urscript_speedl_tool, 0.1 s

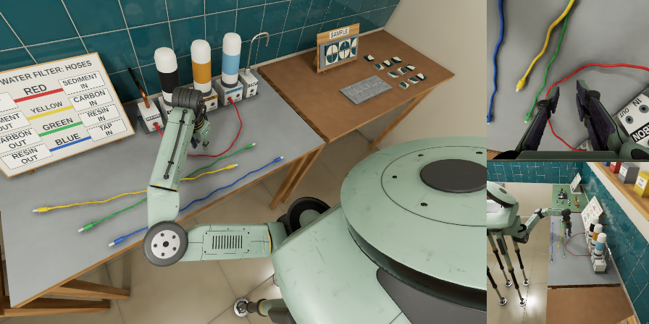R -85 675 509, 8 98 16, -87 -1 50, 30. Base. Camera 1616, 9 83 55, 99 -11 0

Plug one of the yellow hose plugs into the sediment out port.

speedl(in_tool([-0.029, -0.127, 0.007, 0.10, 0.01, 0.78]), a=5)
rq_move(192)
set_base([0.000, 0.000, 0.00])
